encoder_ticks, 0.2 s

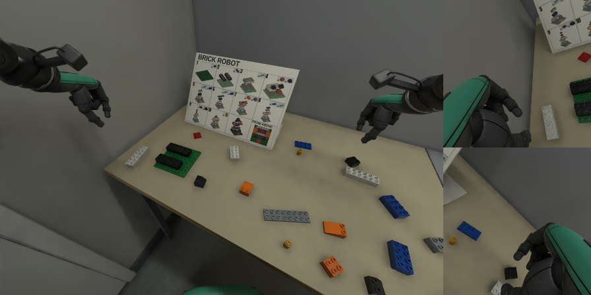R joints 13 71 8 118 56 -85 42, 467 -406 187, 0 2 -100, 94 -33 -1, 23, tips 15 20 124, 16 72 125, 6 44 73, -10 40 66, -21 39 59. L joints 79 75 -59 117 70 -75 40, 498 289 230, 1 -2 -100, -100 3 -2, 12, tips 15 -28 125, 15 -65 126, 6 -44 74, -9 -40 66, -21 -39 60. Torso joints 276. Base. Head -2 40. Camera 124 -3 483, 71 -3 -71, -4 -100 0
2194,2859,2140,3395,2682,1082,2525,23,15,20,124,16,72,125,6,44,73,-10,40,66,-21,39,59,2944,2906,1380,3382,2850,1193,2499,12,15,-28,125,15,-65,126,6,-44,74,-9,-40,66,-21,-39,60,276,0,0,2048,2024,2501

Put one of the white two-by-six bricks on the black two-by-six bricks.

2061,2808,2222,3386,2603,1116,2526,28,15,17,124,16,76,125,6,44,75,-9,40,66,-21,39,59,2945,2945,1397,3364,2913,1214,2408,12,15,-27,125,15,-64,126,6,-44,74,-9,-40,66,-21,-39,59,276,0,0,2048,2024,2501
